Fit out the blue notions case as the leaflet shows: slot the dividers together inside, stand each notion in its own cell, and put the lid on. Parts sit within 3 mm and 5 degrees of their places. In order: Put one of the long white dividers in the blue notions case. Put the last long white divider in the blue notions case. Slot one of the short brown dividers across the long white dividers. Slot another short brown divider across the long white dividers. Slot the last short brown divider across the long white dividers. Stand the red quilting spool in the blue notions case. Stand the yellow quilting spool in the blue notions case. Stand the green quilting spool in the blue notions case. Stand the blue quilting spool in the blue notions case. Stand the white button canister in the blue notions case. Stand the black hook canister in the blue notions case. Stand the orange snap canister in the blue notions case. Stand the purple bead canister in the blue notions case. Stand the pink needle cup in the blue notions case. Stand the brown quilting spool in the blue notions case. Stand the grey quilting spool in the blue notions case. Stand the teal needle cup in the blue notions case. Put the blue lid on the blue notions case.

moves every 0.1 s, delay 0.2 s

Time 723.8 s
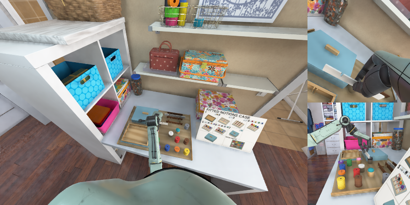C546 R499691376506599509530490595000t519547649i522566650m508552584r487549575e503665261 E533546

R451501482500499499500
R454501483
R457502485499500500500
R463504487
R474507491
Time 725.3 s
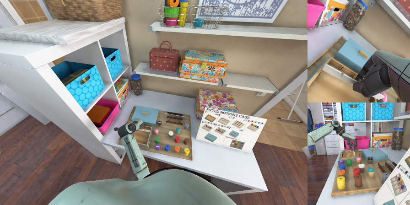C546 R465697364508599507531491595000t519547649i522566650m508552584r487549575e497665257 E533546

R500502502
R499502501
R498502500
R500503499501500502500
R501503499501500503500
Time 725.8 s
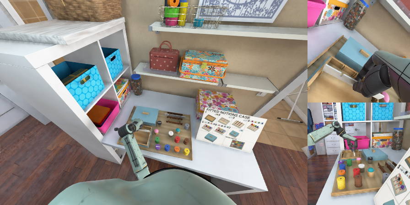C546 R464699364508599507531491595000t519547649i522566650m508552584r487549575e496665258 E533546

R501502499501500503500t502504499m500500499r500500499
R500502499
R501503499500500501500
R501503500500500501500
hold
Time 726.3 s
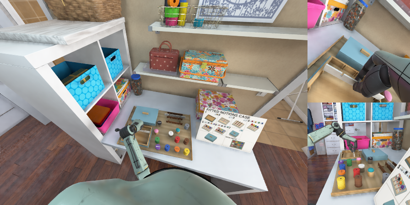C546 R465700364504600508531491595000t519547649i522566650m508553584r487549574e498666256 E533546

hold
hold
R501502501t502509497i501491497
R501504501t503518494i503483494m500500499r500500499
R500506501t504525490i505475490m500500497r500501497
R500507500t504525490m500500496
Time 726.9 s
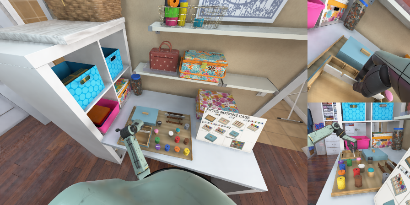C546 R465701364503600508531491595000t519548648i522566650m508553583r487549574e498666256 E533546

R500508500m500500496r500501497
R500508500t503519493i503482493m500500498
R500505500t501507498i501494498m500500501r500500501
R500503500t500499500i500501500m500500503
R500502500499500500500m500500502
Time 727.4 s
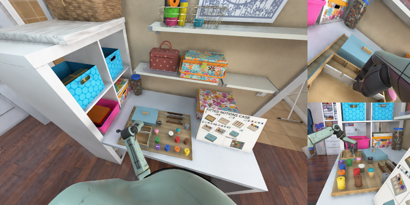C546 R465705364503600508531491595000t519548648i522565650m508553579r487551570e499666255 E533546

Ri500501500
Rt500500499
Rt501497500i500503500
Rt500494500i499506499m500500502r500499503
Rm500499504r500498505
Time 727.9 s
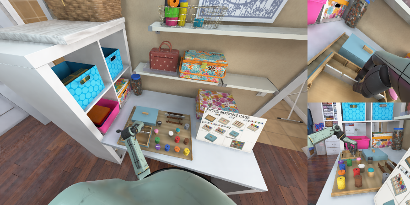C546 R465706364503600507531492595000t519545648i522567651m508553581r487550572e498666255 E533546

Rt500497500m500498505r500499506
R500498500t500501500i500500501m500500506r500499505
R500491500t501505499i501497499
R500483500t500502500i500500501
R500475500i500499500
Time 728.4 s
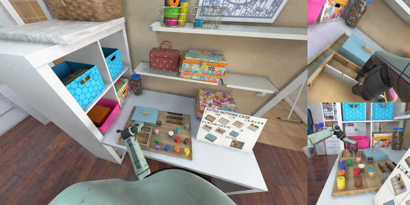C546 R465705364503600507531492595002t519541649i521572650m508552588r487548579e498666255 E533546

R500469500
R500467500t500499500i500499500
R500467500
R501467501
R503467502
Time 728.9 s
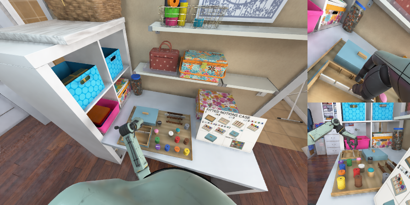C546 R465690364503600508531492595000t519542648i521571650m508552589r487548579e496665259 E533546

R514473507
R526479514
R538488519
R545496523
R548500524
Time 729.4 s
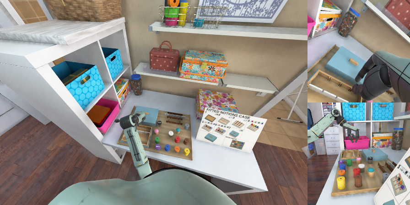C546 R473675368503600508531492595001t519542648i521571650m508552589r487548579e496663266 E533546

R548501524
R547500523
R547499523501499500500
R547500524
R548500524
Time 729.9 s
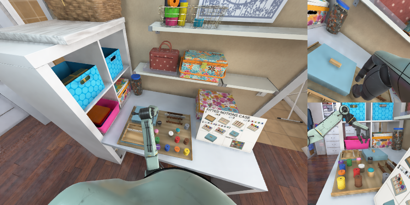C546 R499675381502600507531493595001t519542648i521571650m508552589r487548579e503662274 E533546

R547500524
R547500524
R547500524
R547500524500500500500
R547500523
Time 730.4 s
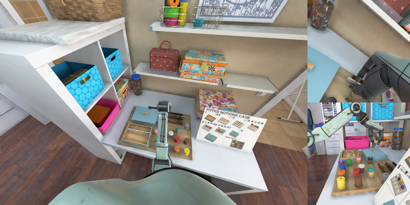C546 R523675394502600507530493595001t519542648i521571651m508552589r487548579e510658283 E533546

R546501523
R541508521
R533516517
R518525509
R505531503
